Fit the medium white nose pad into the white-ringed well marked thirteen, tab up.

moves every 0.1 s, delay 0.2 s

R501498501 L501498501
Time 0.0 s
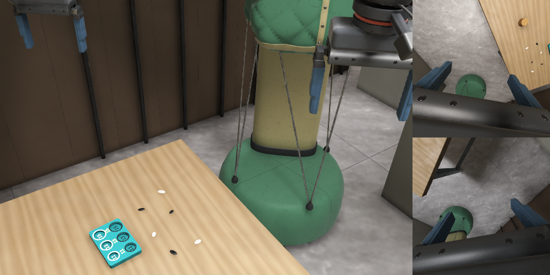C537 R417607466500600500401500516110e391530589 L551590377500600500401500516110e657563440

hold
R500498502 L501499501
R499498504499500500500
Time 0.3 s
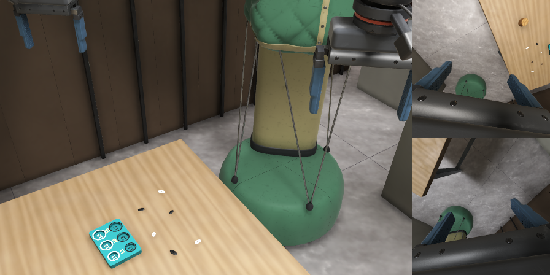C537 R417607466500600500401500516110e391530589 L551590377500600500401500516110e657563440

R498499505
R496499507499500500500 L501498502
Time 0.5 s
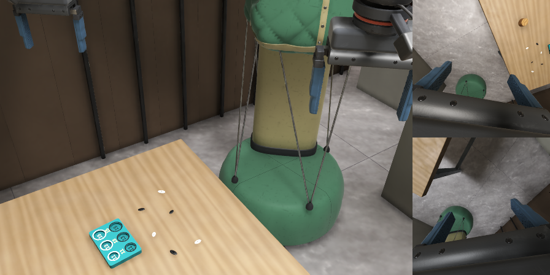C537 R417607466500600500401500516110e391531590 L551590377500600500401500516110e657563440

R495499508498501500500
R494499508498501499500
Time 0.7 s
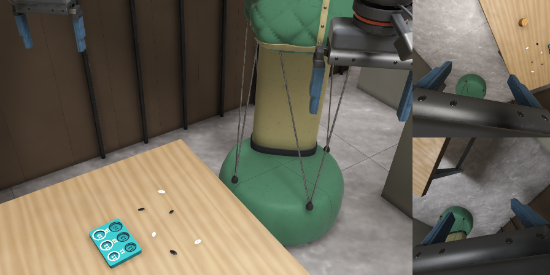C537 R416607467500600499401501516110e390533592 L551590377500600500401500516110e657563440

R493500509498500499500
R494501510498500499500
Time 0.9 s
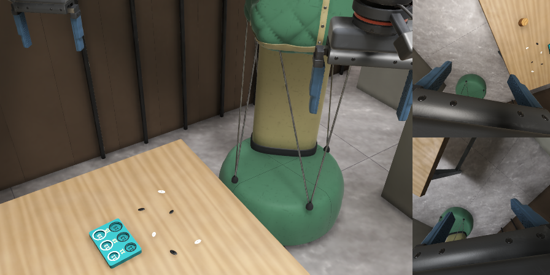C537 R414607469501600497401502516110e389536594 L551590377500600500401500516110e657563440

R494502510497500499500
R495503509497500499500
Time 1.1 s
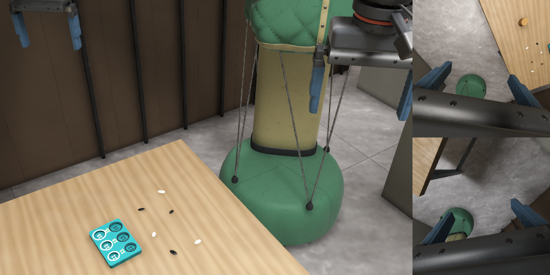C537 R413608470502600496401503516110e388541598 L551590377500600500401500516110e657563440

R496504509497500498500
R497504508497500498500e496517506
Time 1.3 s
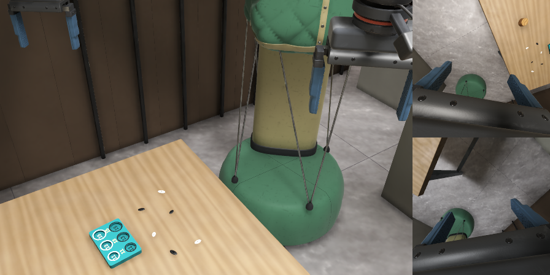C537 R411609472503600492401505516110e386547601 L551590377500600500401500516110e657563440

R499506508497499498500e496519506
R501506507497498499500
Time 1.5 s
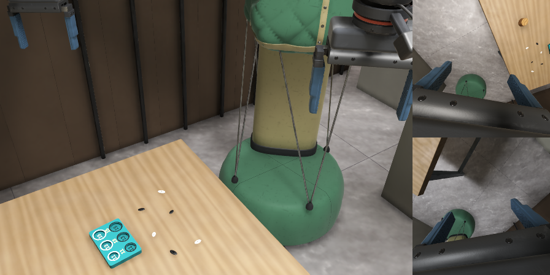C537 R410611474505599490401507515110e385553604 L551590377500600500401500516110e657563440

R503507506497498499500
R506507504496498498500
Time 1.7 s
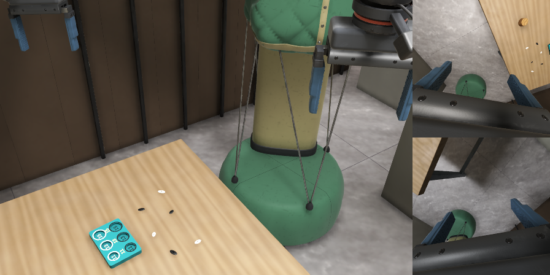C537 R410612474506599488401508514110e384558606 L551590377500600500401500516110e657563440

R508507501496498498500e496526500
R510506499496497499500e495537494
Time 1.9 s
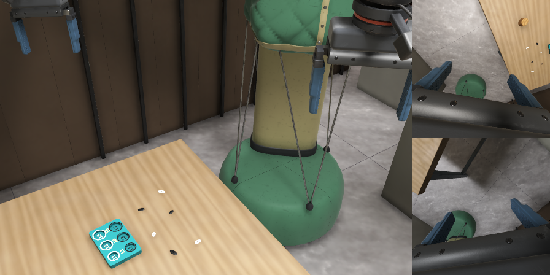C537 R412614474509598485401510512110e384562607 L551590377500600500401500516110e657563440

R512507497496496498500e495545490
R513505495496496498500e495550487
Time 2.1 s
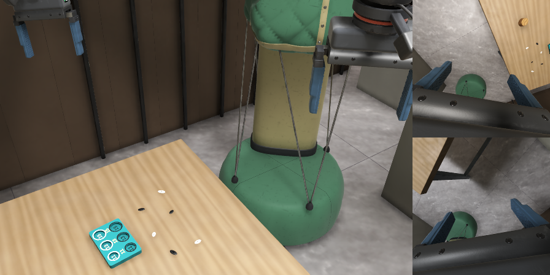C537 R414616473510598483401511510110e383566607 L551590377500600500401500516110e657563440

R516505493496496499500e495558484
R518503491495496499500e497559481
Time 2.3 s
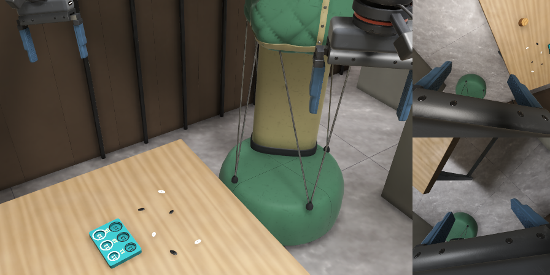C537 R416617472512597480401513507110e382572606 L551590377500600500401500516110e657563440

R519502490495496499500e499557479
R519500489496495499500e500552477 L502499501
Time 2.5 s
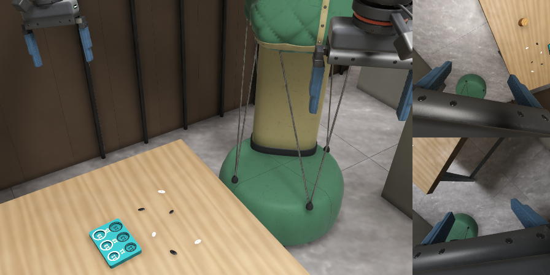C537 R420618469513596477401514503110e382581604 L551590377500600500401500516110e657563440

R519498489496495499500e502544475
R519498489496496500500e502537477
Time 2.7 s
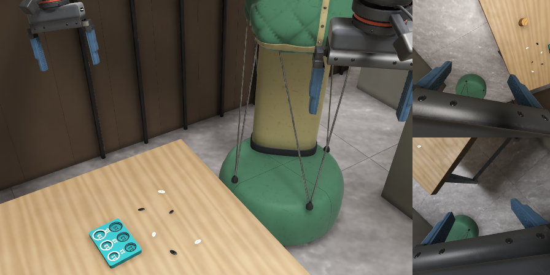C537 R425619466515595474401515498110e382589600 L551590377500600500401500516110e657563440

R518498490496496500500e503530477
R517497491497496500500e503526477
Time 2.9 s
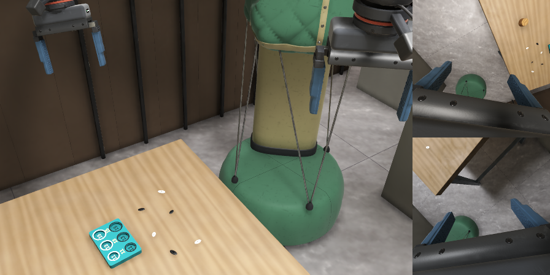C537 R428619464516595473401515496110e382595596 L551590377500600500401500516110e657563440

R515496493497497500500
R513496494497498500500
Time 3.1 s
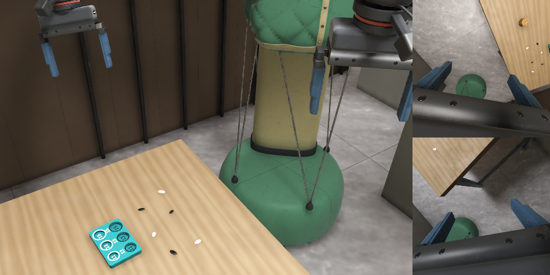C537 R432619461517594471401515492110e382599593 L551590377500600500401500516110e657563440

R511497495498498500500
R509497496499498500500
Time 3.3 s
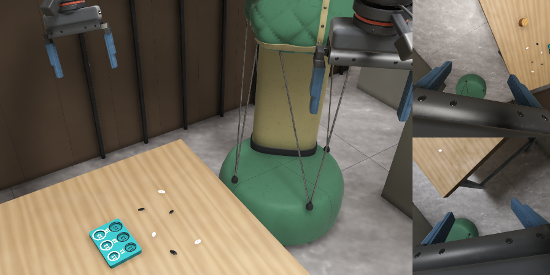C537 R434618460517594469402515490110e383601591 L551590377500600500401500516110e657563440

R507497497499499500500
R504497499499499500500
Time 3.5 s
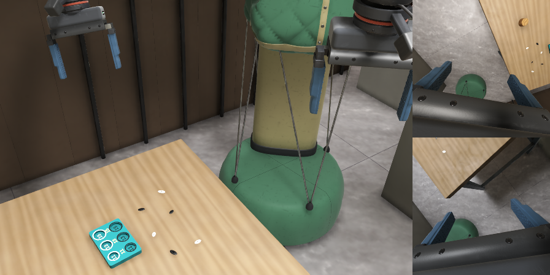C537 R437618458518593469402515488110e383604588 L551590377500600500401500516110e657563440

hold
hold
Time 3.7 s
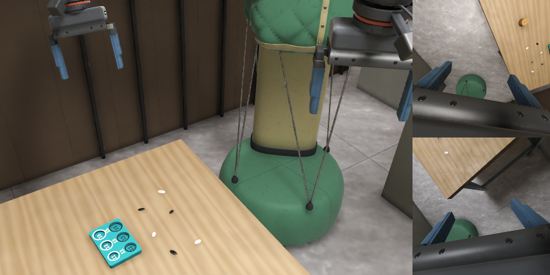C537 R437618458518593468402515487110e383605587 L551590377500600500401500516110e657563440

hold
hold
hold
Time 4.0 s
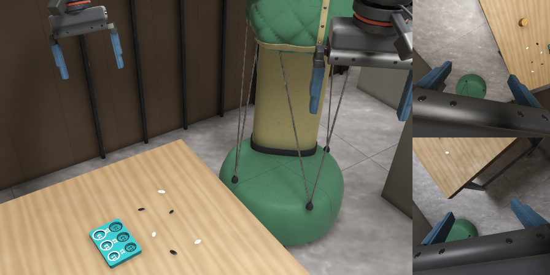C537 R437617458518593468402515487110e383605587 L551590377500600500401500516110e657563440

R502497502
hold
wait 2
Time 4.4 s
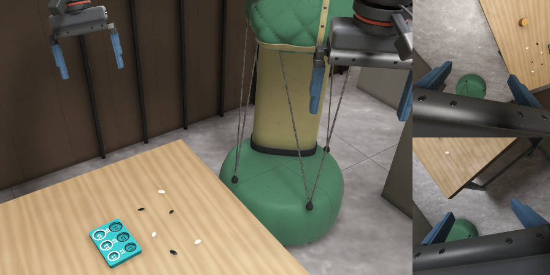C537 R437617458518593468402515487110e383605587 L551590377500600500401500516110e657563440

R505500496
R509502489501498501491
